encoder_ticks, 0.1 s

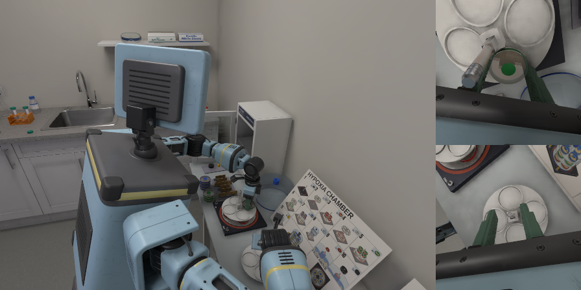R joints 104 79 -101 136 -108 45 12, 395 -240 112, 37 45 -81, 76 -65 -2, 38. L joints 99 8 -89 75 81 -88 16, 514 1 69, -2 1 -100, 78 63 -1, 58. Torso joints 466. Base. Camera -72 -628 850, 47 74 -49, 85 -53 2
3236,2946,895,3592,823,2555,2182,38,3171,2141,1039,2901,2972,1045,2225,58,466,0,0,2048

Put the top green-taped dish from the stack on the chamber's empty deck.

3236,2946,895,3592,823,2555,2182,38,3171,2141,1039,2901,2972,1044,2225,70,466,0,0,2048
